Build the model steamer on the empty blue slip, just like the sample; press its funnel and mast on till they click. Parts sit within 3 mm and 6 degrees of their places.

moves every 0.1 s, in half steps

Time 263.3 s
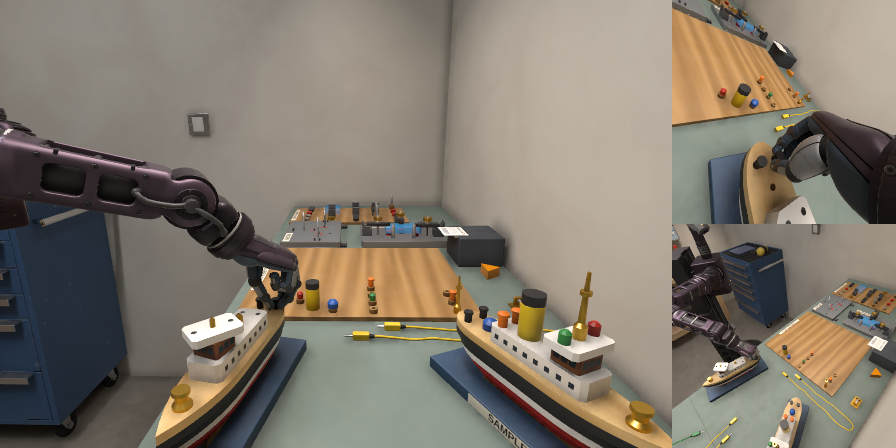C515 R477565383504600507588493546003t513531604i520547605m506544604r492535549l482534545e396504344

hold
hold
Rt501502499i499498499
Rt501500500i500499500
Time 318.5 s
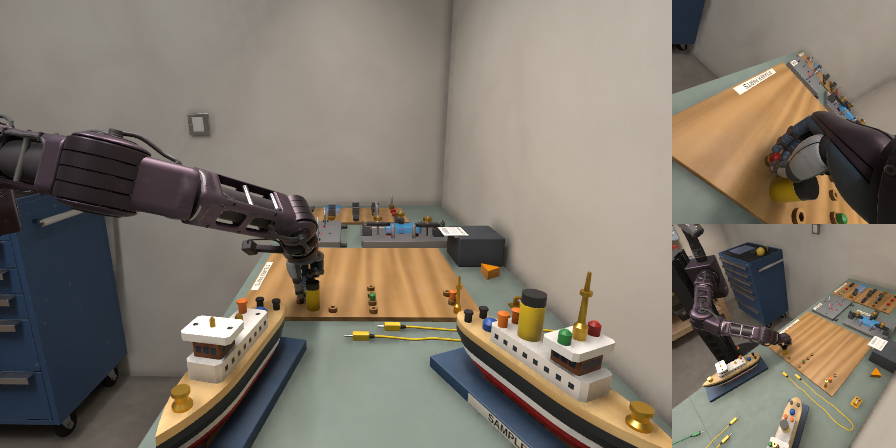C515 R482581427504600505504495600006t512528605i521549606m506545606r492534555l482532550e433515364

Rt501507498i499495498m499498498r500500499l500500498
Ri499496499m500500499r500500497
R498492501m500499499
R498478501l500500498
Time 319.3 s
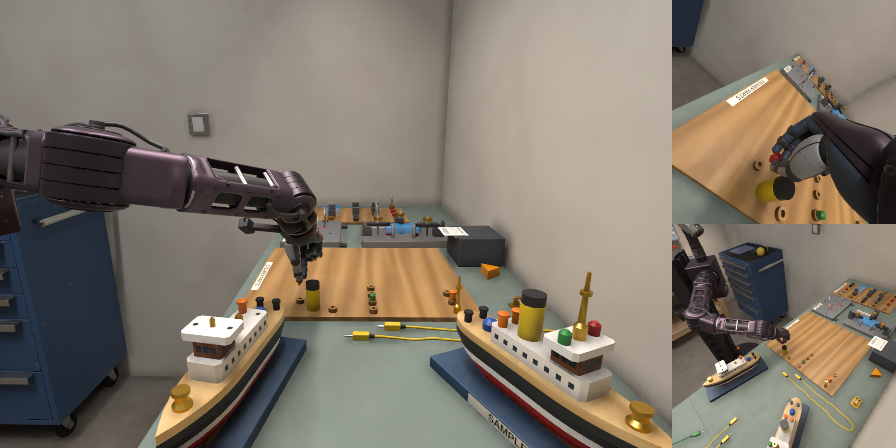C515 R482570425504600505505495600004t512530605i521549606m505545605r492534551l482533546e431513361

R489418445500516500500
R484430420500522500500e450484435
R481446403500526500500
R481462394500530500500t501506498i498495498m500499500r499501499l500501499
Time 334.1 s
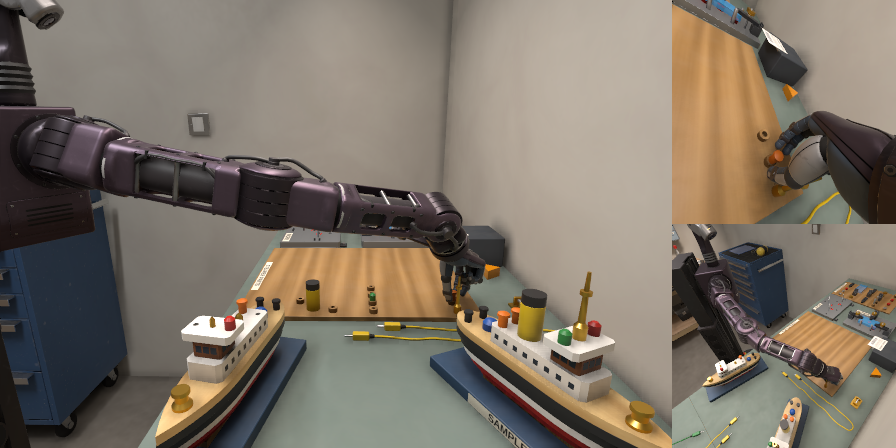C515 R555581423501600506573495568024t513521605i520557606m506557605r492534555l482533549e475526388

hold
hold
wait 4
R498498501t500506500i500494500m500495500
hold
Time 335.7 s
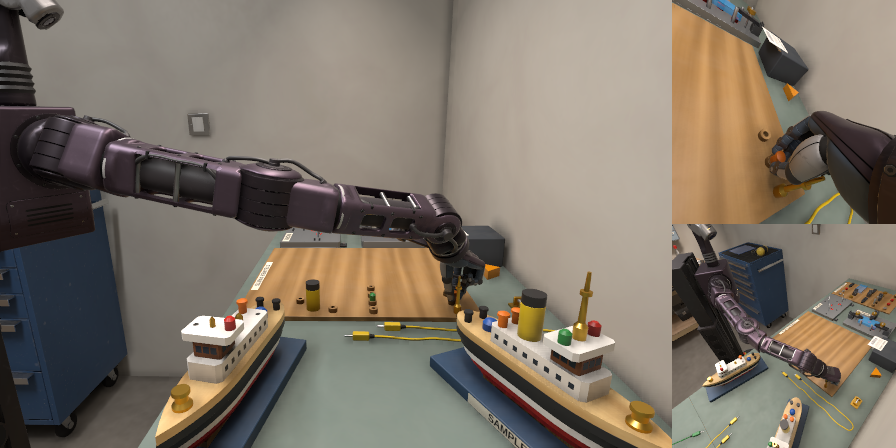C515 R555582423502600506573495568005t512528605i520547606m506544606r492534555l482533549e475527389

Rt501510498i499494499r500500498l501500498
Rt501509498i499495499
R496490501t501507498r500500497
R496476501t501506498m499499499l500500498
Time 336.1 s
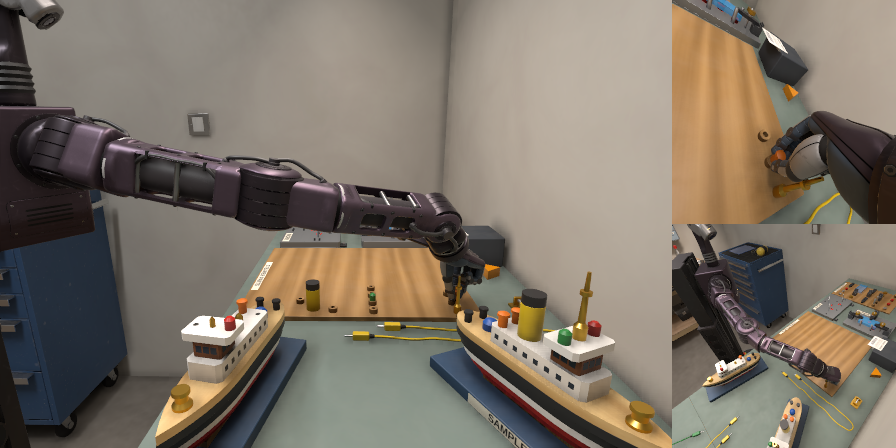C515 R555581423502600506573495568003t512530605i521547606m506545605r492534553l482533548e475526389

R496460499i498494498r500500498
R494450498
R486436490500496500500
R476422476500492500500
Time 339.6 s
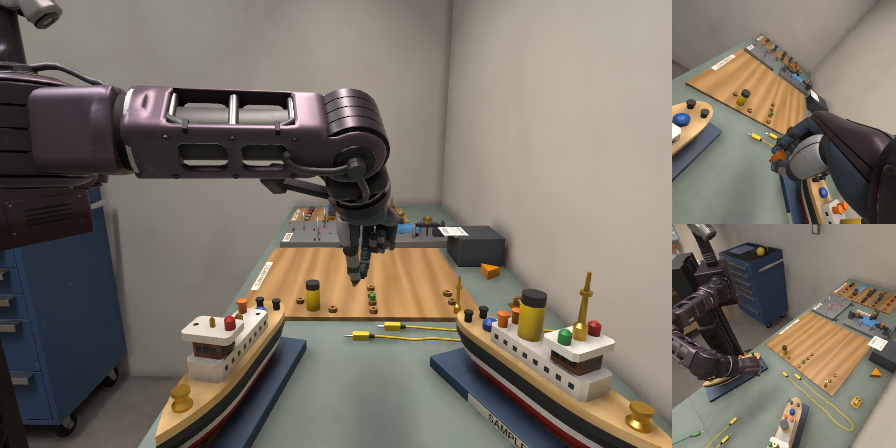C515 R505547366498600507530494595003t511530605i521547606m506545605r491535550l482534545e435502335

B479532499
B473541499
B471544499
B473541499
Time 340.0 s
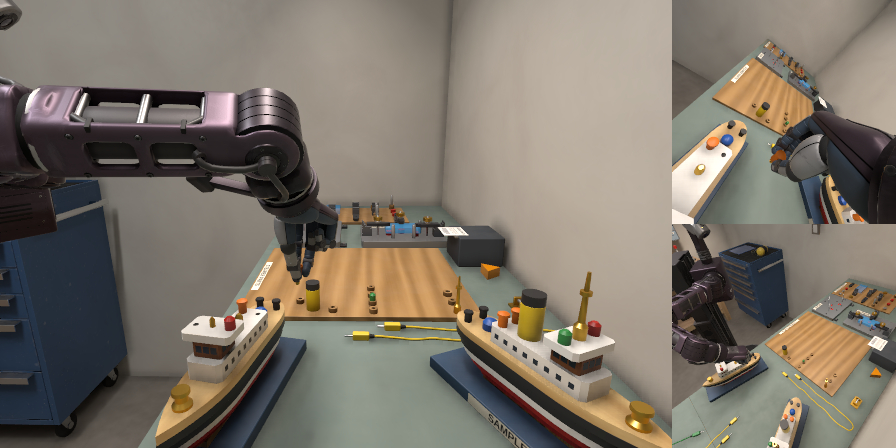C515 R484546367498600507530494595003t511530605i521547606m506545605r491535550l482534545e415502336

B479533499
B486521500
hold
hold
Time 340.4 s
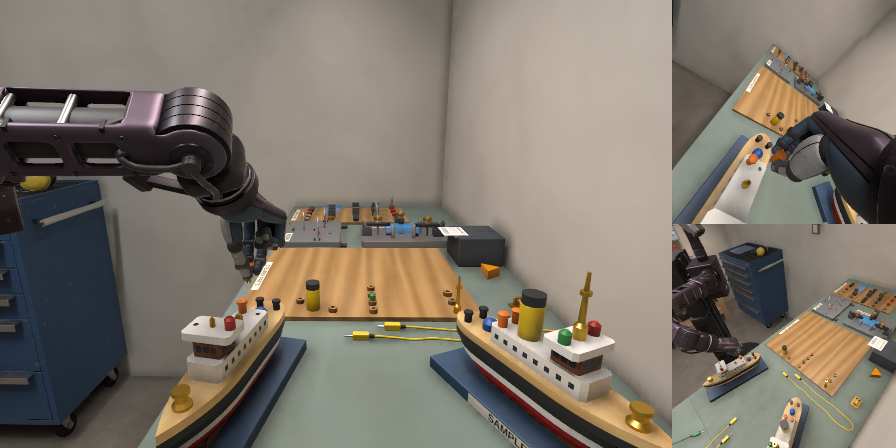C515 R472546368499600507530494595003t511530605i521547606m506545605r491535550l482534545e404503337

Rt503506499
hold
hold
hold
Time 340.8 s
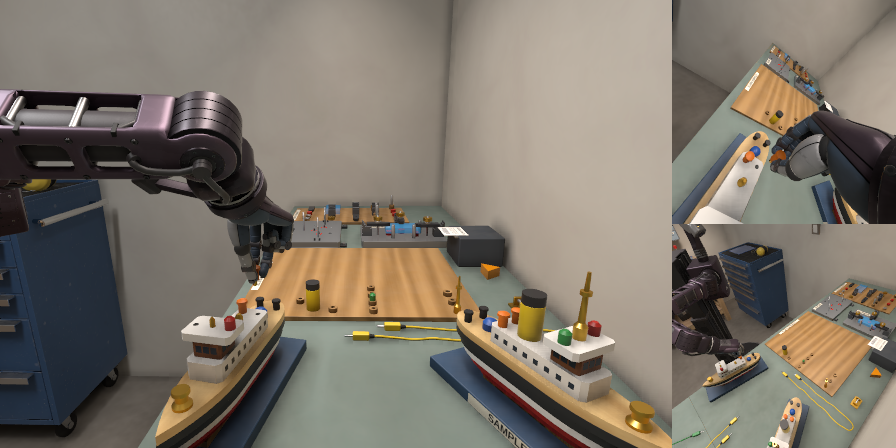C515 R473546368498600507530494595003t512530605i521547606m506545605r491535550l482534545e404502336

hold
hold
hold
hold
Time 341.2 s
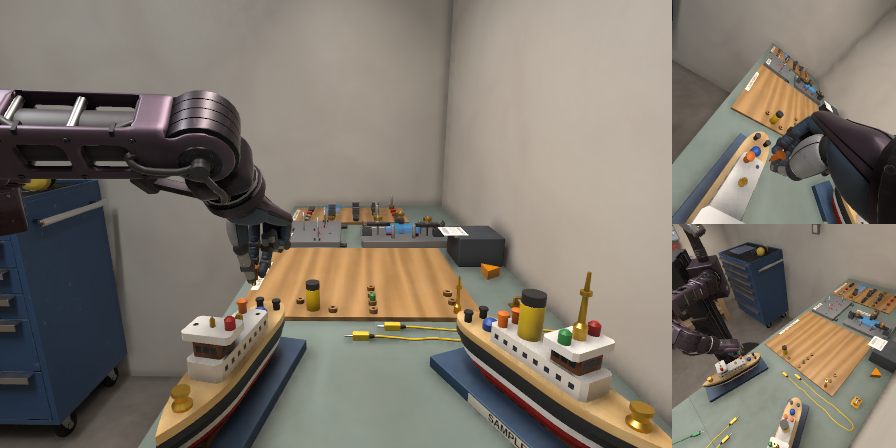C515 R473546368498600507530494595003t512530605i521547606m506545605r491535550l482534545e404502336

R496514505
R494530505
R494538505
R496532505498500499500
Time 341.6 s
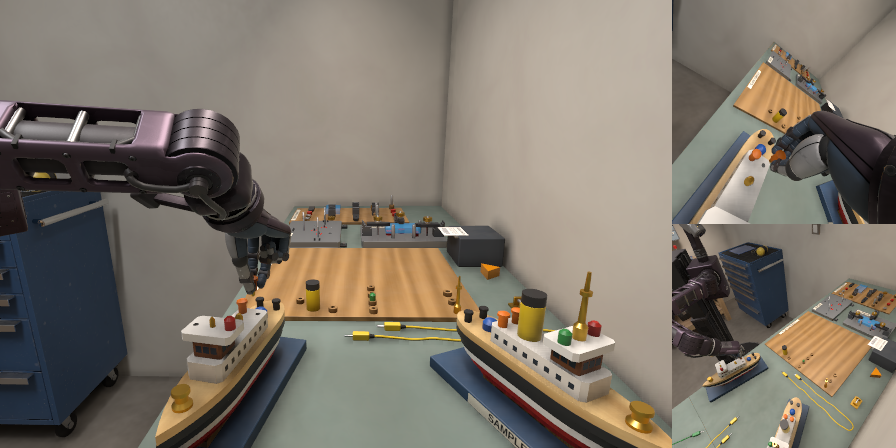C515 R473551368498600507530494595003t512530605i521547606m506545605r491535550l482534545e403504336

R496518505
hold
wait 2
R499500502
hold
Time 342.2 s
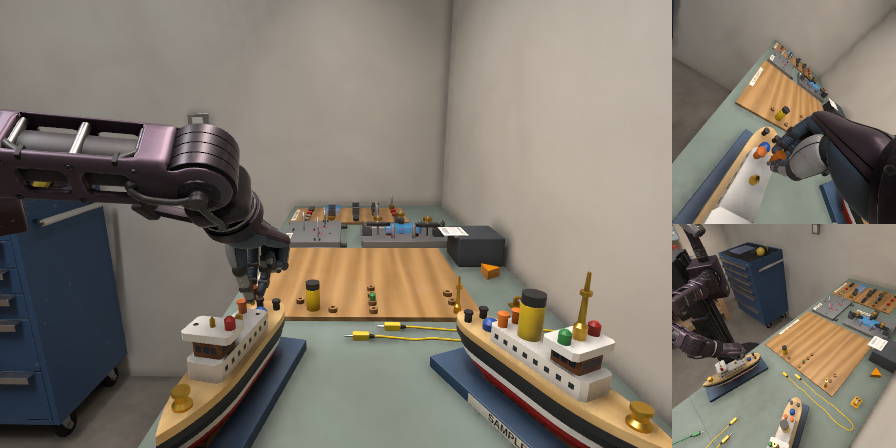C515 R472554368498600506530495595003t512530605i521547606m506545605r491535550l482534545e403504336

hold
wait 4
R501508504499500498500
R502516507497500495500
R504516507
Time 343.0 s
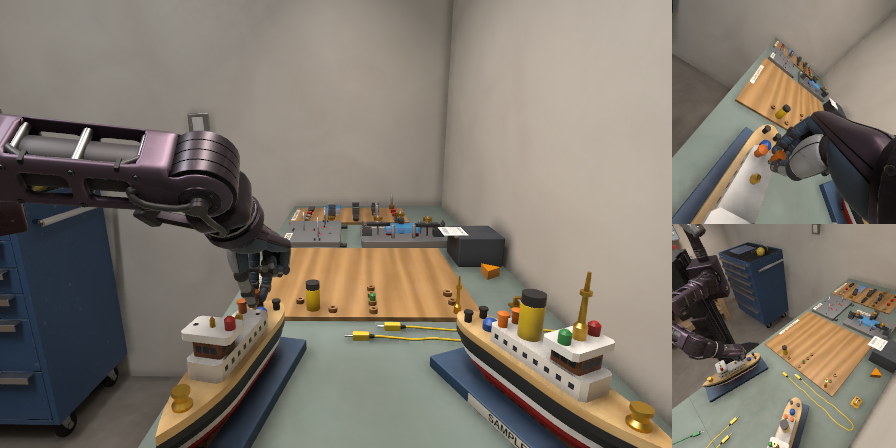C515 R473556369500600505530495595003t512530605i521547606m506545605r491535550l482534545e403505336

R502510507499500498500
R502504507
R503504505
R501504504
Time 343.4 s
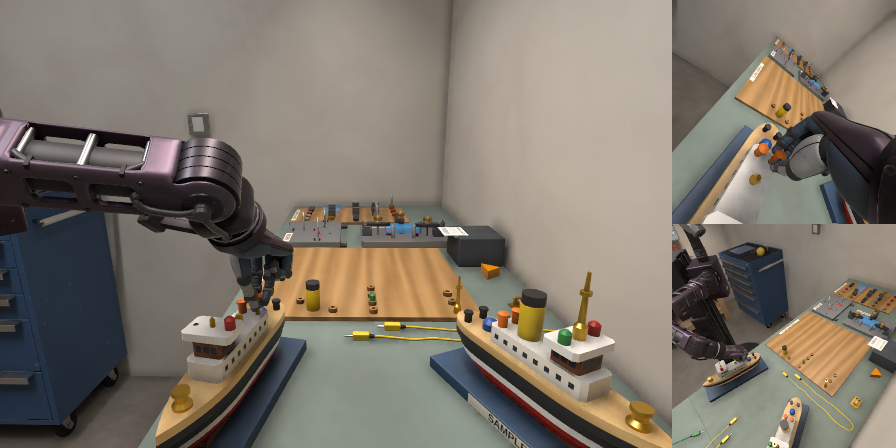C515 R473557369501600505530495595003t512530605i521547606m506545605r491535550l482534545e404505336

R501504504
R499504504
hold
hold
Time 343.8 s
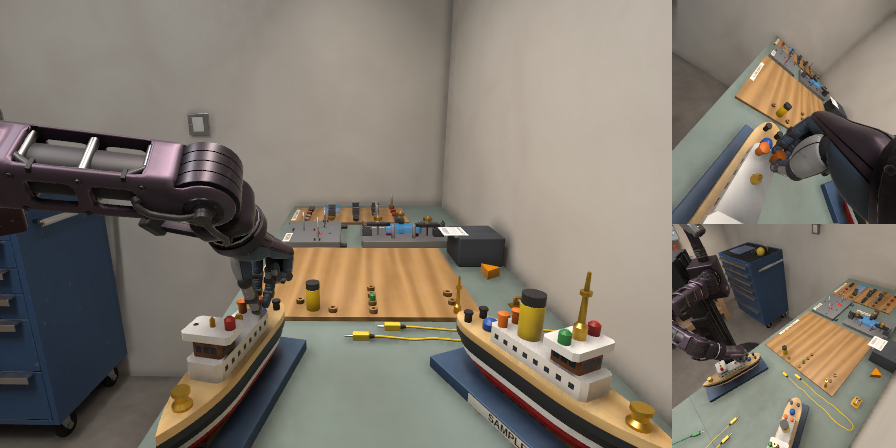C515 R474558369501600505530495595003t512530605i521547606m506545605r491535550l482534545e404506336

hold
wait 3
R499504504
R499508504
R499508504
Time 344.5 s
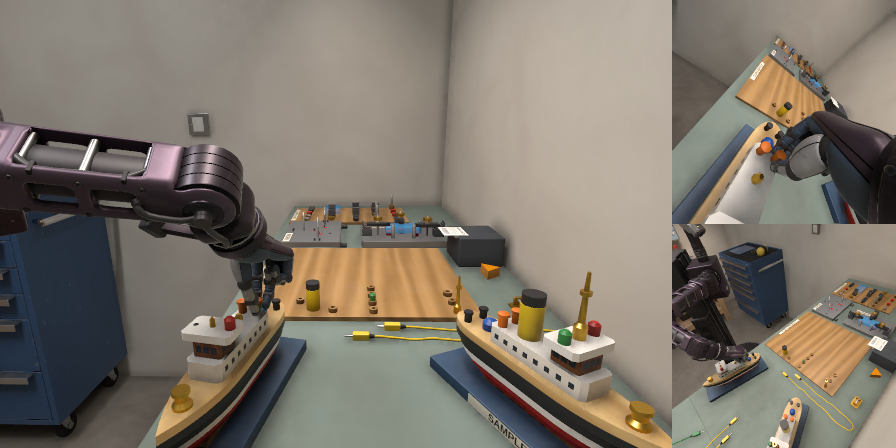C515 R473559369501600505530495595003t512530605i521547606m506545605r491535550l482534545e404506336

hold
hold
hold
Rt501503499i499497499
Rt500501500i500499500
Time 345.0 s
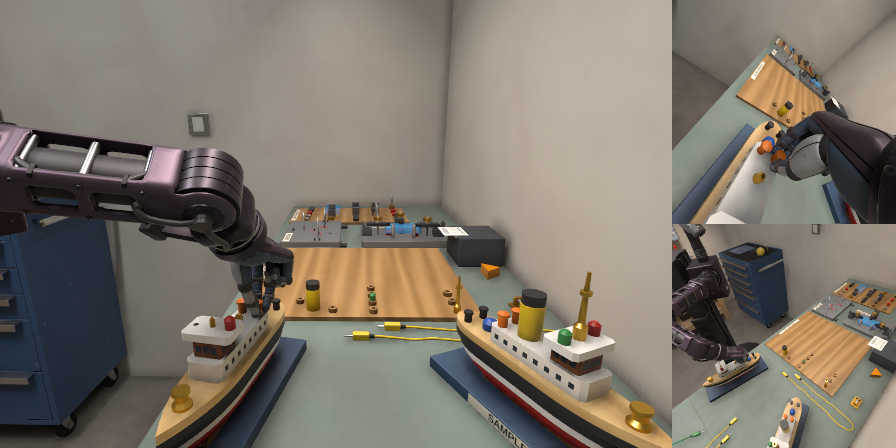C515 R473559369501600505530495595004t512530605i521547606m506545605r491535550l482534545e404506336

Rt500498500i500502500m500502500
Rt500496500i500504500m500505500
Rt500490499i500511499m500512500r500500501l500500501
Rt501491499i499509499r500499503l500500502
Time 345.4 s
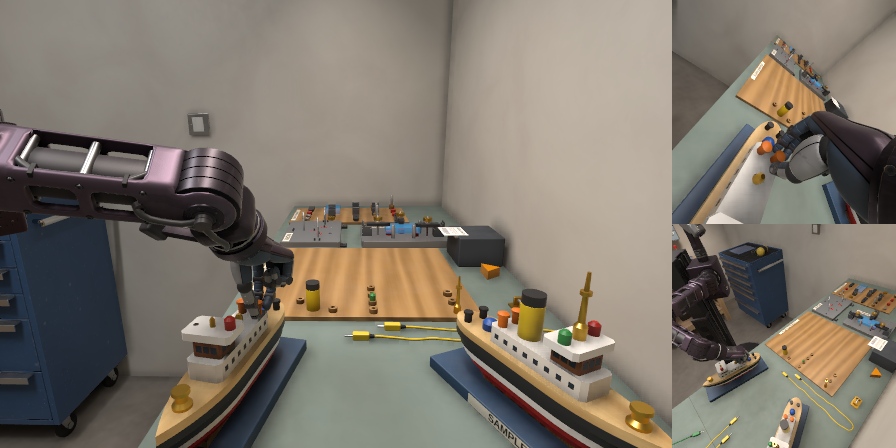C515 R473559369501600505530495595013t512526605i521552606m506550605r491535550l482534545e404506336

Rt501495499i499506499r500498503l500500502
Rt501500500i499501500r500499503l500500502
R499490502
R499474502t500501500r500500502l500500501
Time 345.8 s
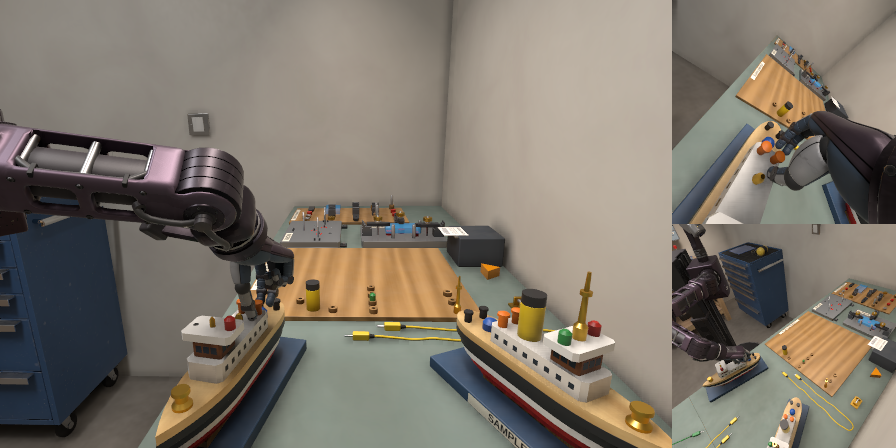C515 R473559369501600505530495595023t513521604i520557605m506557605r491534554l482534548e404506336

R499464502l500500501
R499462504
R505470512500502500500
R517480526500506500500l500500501
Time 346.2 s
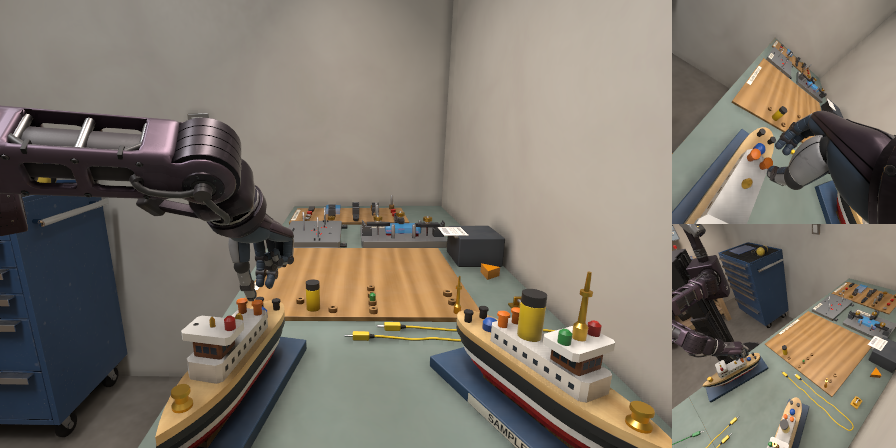C515 R474552370501600505530495595023t513522604i520557605m506557605r491533555l482534549e404504336

R535492546500510500500
R550502565500516500500
R559510577500520500500l501499500
R565512585500522500500
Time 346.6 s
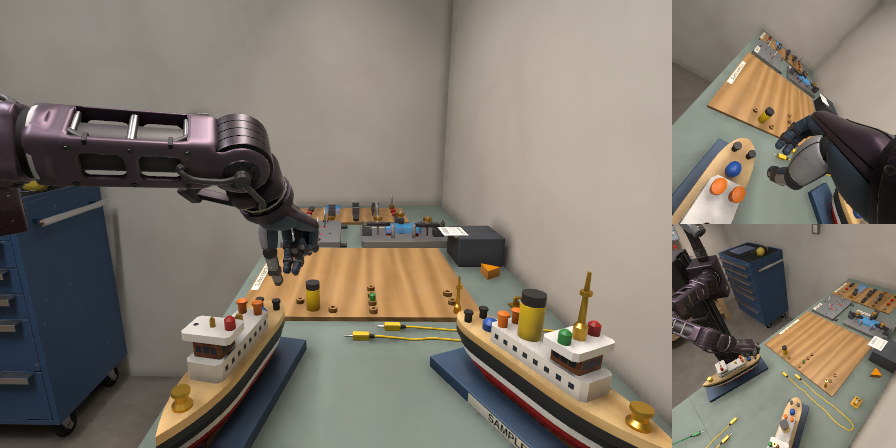C515 R483552381501600505539495592023t513522604i520557605m506557605r491533555l482534550e411504341

R566512588502522501500l501499500
R568512589502522501500l500500501
R566512588500522500500
R566512588500522500500
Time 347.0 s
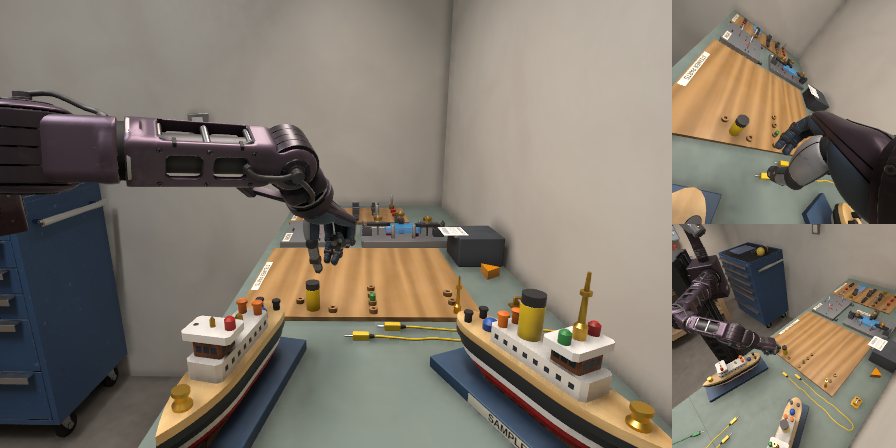C515 R496555398500600505553495585023t513522604i520557605m506557605r491533555l482533550e424507351

R566512588500522500500
R566512588500522500500
R563522583501522498500
R557538575501522498500
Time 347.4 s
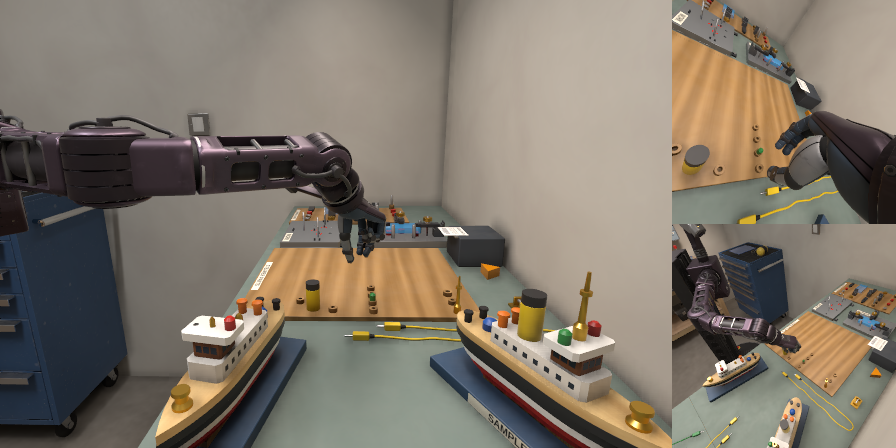C515 R510558415500600506565495576023t513522604i520557605m506557605r491533555l482533550e435513366

R543558558501518498500
R528572539500514500500
R515572519500510500500
R504558507501506498500
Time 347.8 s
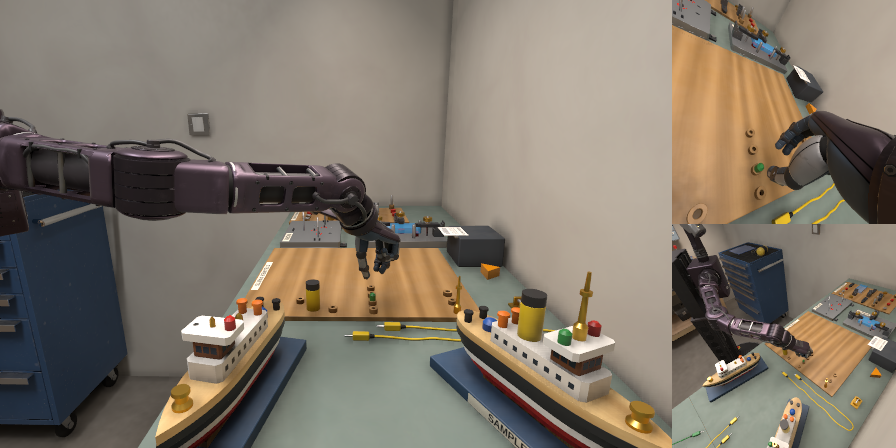C515 R517571424500600506572495569023t513522604i520557605m506557605r491533555l482533550e440520378

R499536502499504498500
hold
hold
hold
hold
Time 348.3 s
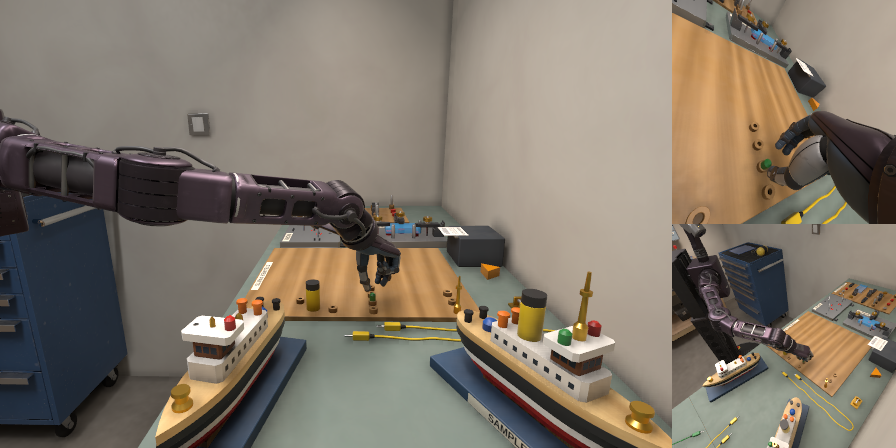C515 R517576424502600506573495568023t513522604i520557605m506557605r491533555l482533550e440522379

hold
R496498499
R494496498
hold
hold
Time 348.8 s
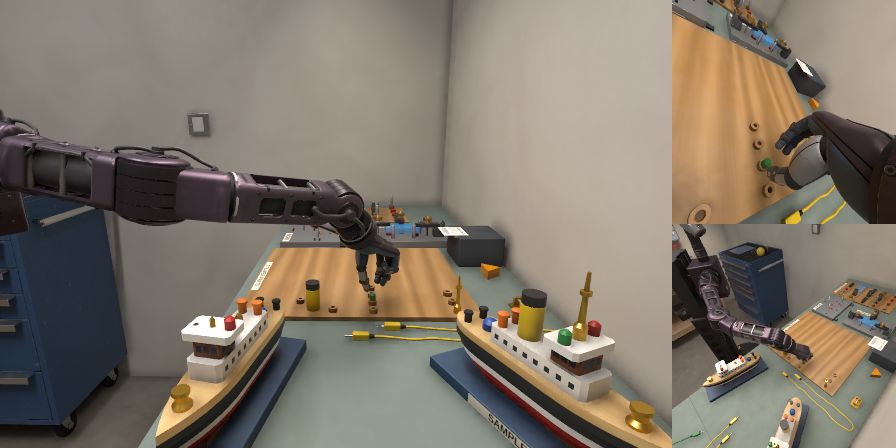C515 R517575424502600505573495568023t513522604i520557605m506557605r491533555l482533550e440521378

hold
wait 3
R498512501t500503500i500498500m500499500
R498526501t500507498i500496499m499497499r500501498l500500498
R498530501t500502500i500499500m500499500r500501500l501500500
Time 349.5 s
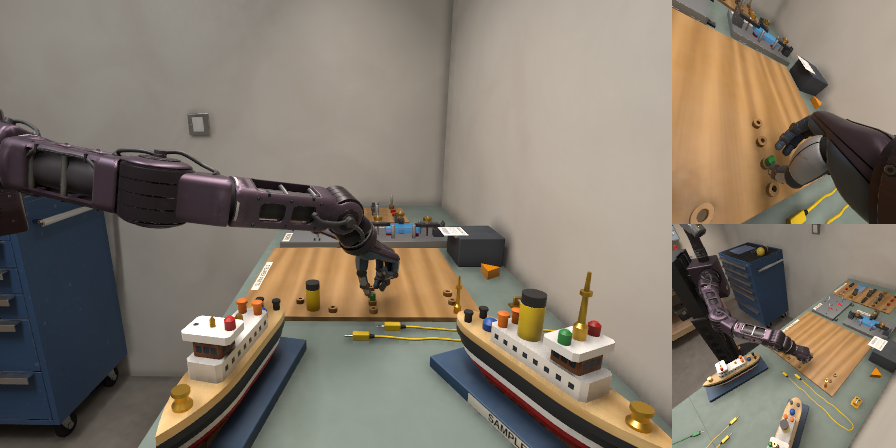C515 R517579424502600506573495568017t513526603i520554605m505555604r491534554l482533549e440522379

R498524501t500498501m500500501r500500501
R498514501l500500501
R498504501
hold
hold
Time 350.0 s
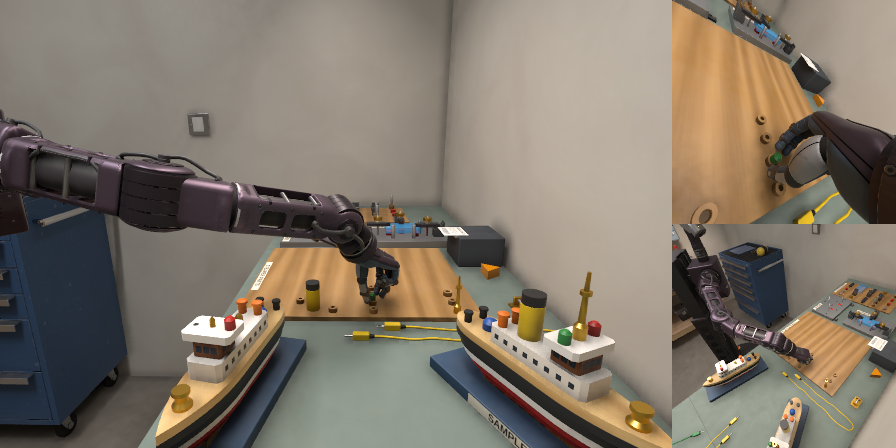C515 R517582424502600506573495568021t513522605i520555605m505556606r491534556l482533550e440524380

hold
Rt500507500i500495500m500494500
hold
Rt500507500i500495500m500494500
Rt500506500i500494500m500494500
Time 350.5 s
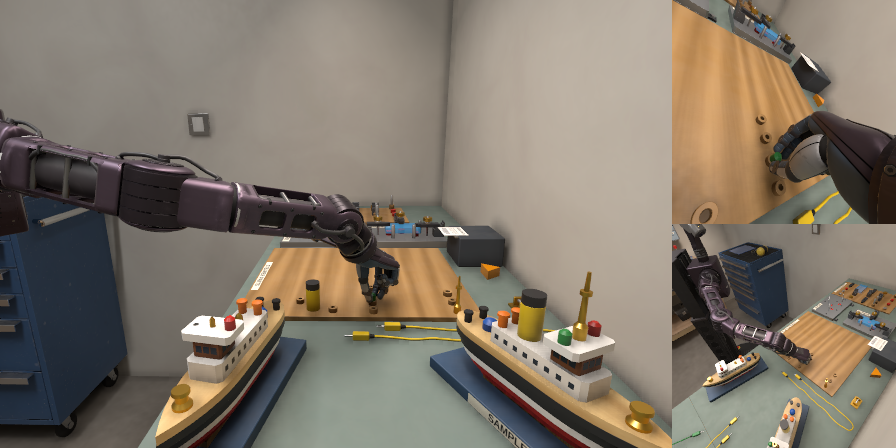C515 R517582424502600506573495568009t513529605i520551606m505550606r491534556l482533550e440524380

Rt500506500m500494500
Rt500501499i500499499m500494499
Rt500505498i500496499m500499499
Rt501510497i499494498m500498498r500500499l501500499
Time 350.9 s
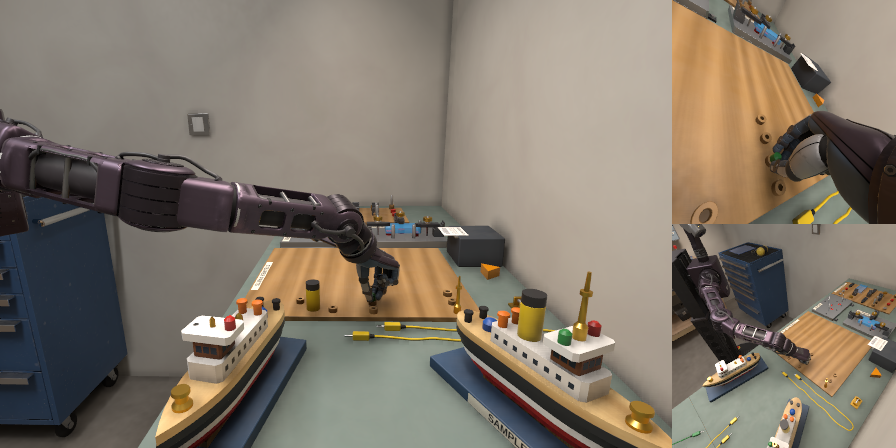C515 R517582424502600506573495568005t512530605i520549606m506546605r491534556l482533550e440524380

Rt501509498i499495499m500499499r500500497l501500498
hold
R498490501i499494498l500500498
R498478501r500500498l500500498
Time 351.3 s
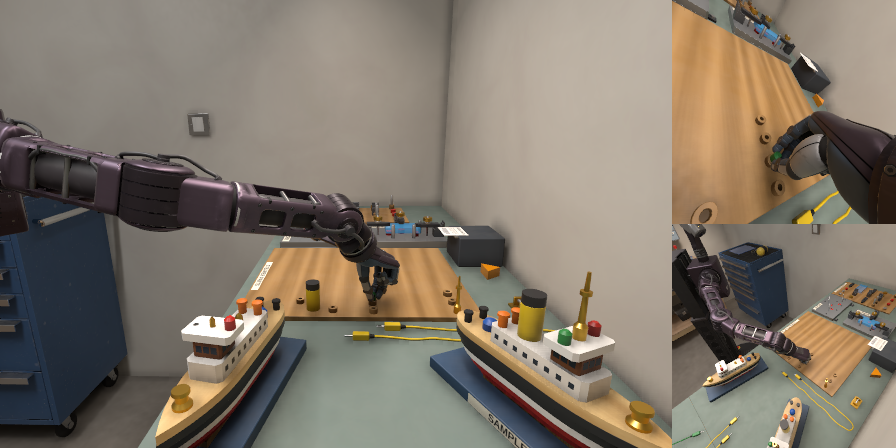C515 R517581424501600505573495568004t512531605i521549606m506546605r492534553l482533548e440524379

R496464499
R494454498
R488444490502496501500t502507498r500501499l500501499
R476428476502492501500
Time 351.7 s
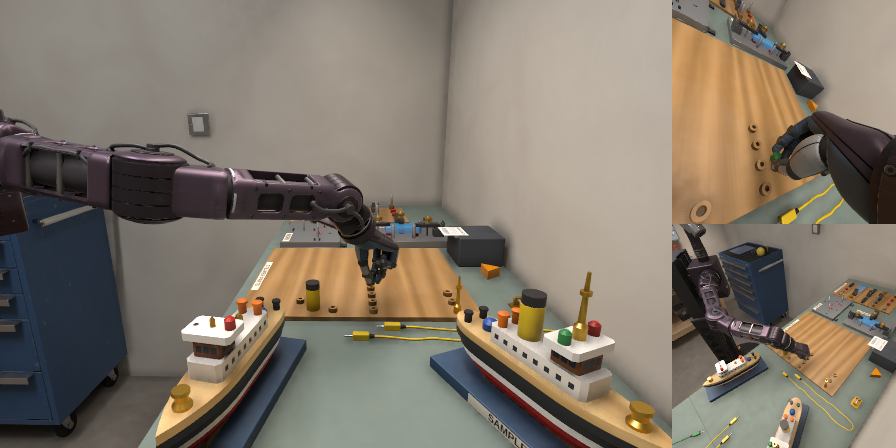C515 R516571422501600506572495569004t512531605i521549606m506546605r492534551l482534546e440520376

R460424457500488500500
R446432441500482500500
R437442430500478500500t503508497r500501499l500500499
R433448424500478500500t503509497i498493498m499498499r500501498
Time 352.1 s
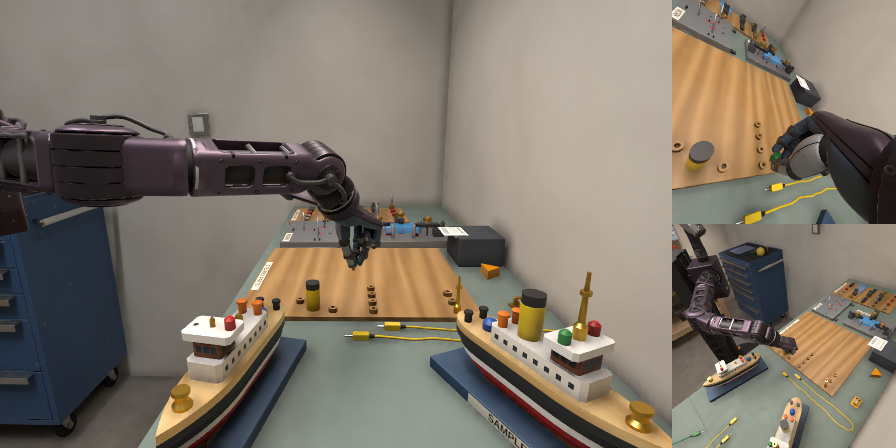C515 R505558410501600506563495577004t512531605i521549606m506546605r492535550l482534546e433512362

R431452424500478500500l500500498e449460431
R432454426499476502500e448472441
R432454426499476502500i498492497r500500499
R433454424499478502500
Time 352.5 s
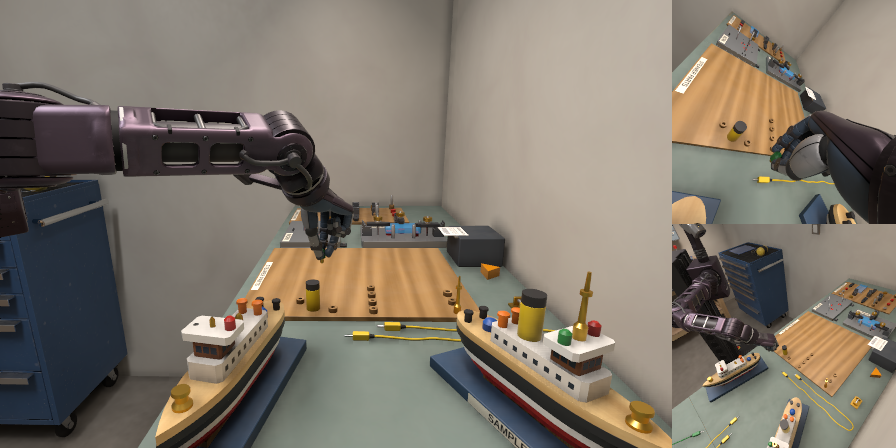C515 R492549395500600506551495586003t512531605i521549606m505544604r492535549l482534544e422505349

R433454422500478500500
R433456424502476501500
R433460424501478502500
R434468427499482502500m501500500
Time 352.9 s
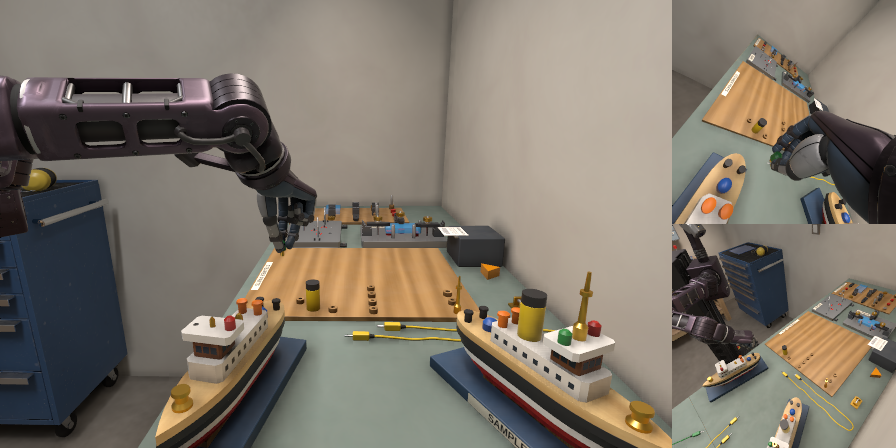C515 R479541379499600506538494592003t512531605i521549606m505544604r492535549l482534544e410501340

R434478427499484502500
R435488429499486502500e445486474
R445496438499490502500e454484480
R461500455e468492487
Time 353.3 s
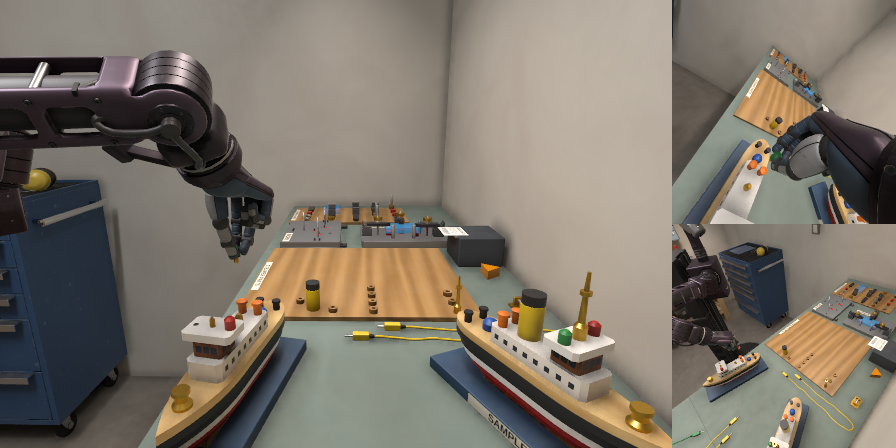C515 R467539366499600506530495595003t512531605i521549606m506545605r492535549l482534544e399498335

R476502474500496500500t503507498i498494498m500501501e481498492
Rr500500501l501500501e492500498
hold
hold
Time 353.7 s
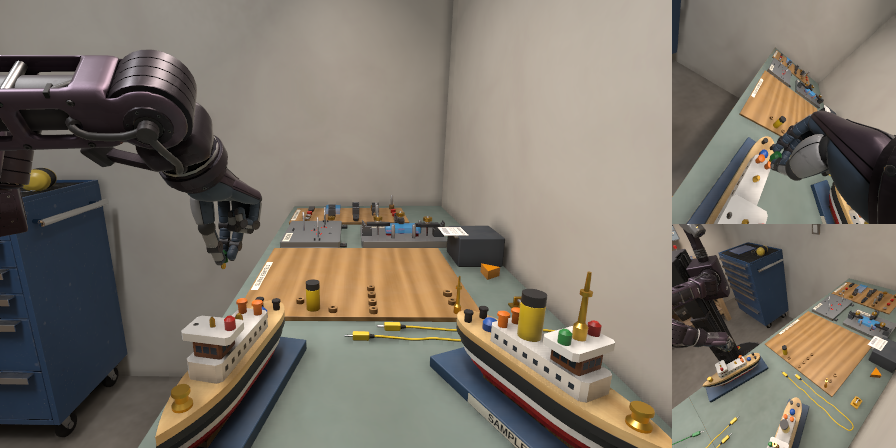C515 R465539363499600506529494595004t513531605i520550606m506545605r492535549l482534545e396498334

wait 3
R501500504
hold
R501500504
hold
hold
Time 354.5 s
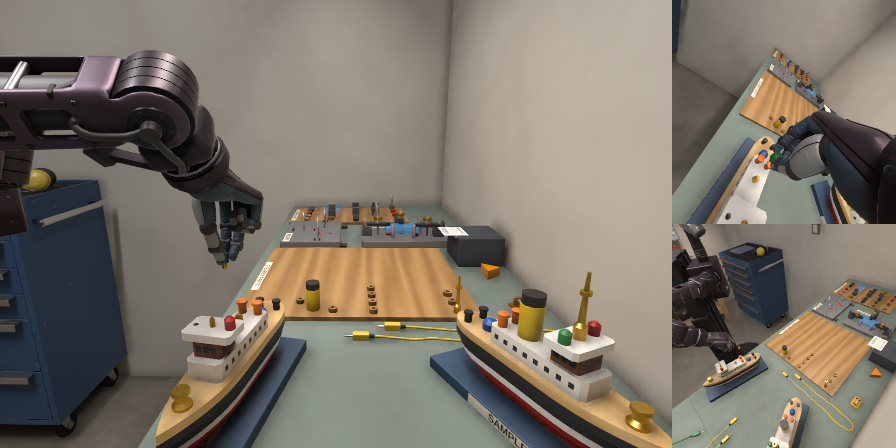C515 R465539364499600506529495596004t513531605i520550606m506545605r492535550l482534545e396498334

B496499500
B484496500
B471492500
B464490500
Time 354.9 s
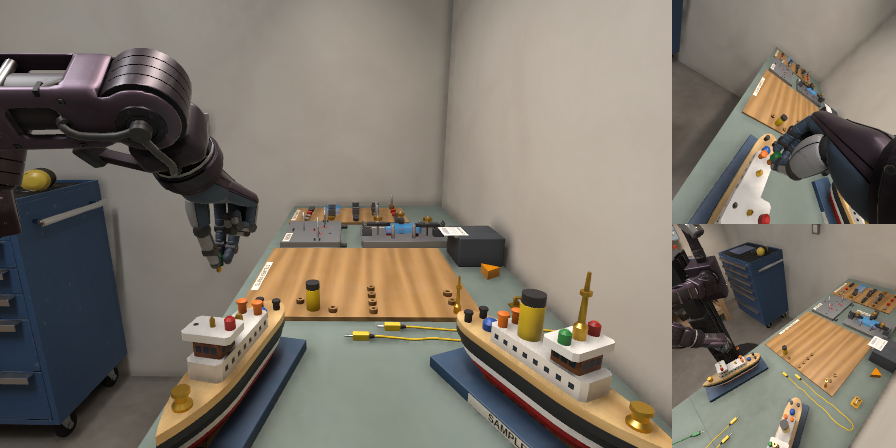C515 R464539359498600505529495596004t513531605i520550606m506545605r492535550l482534545e394498328

B467492500
B479495500
hold
hold
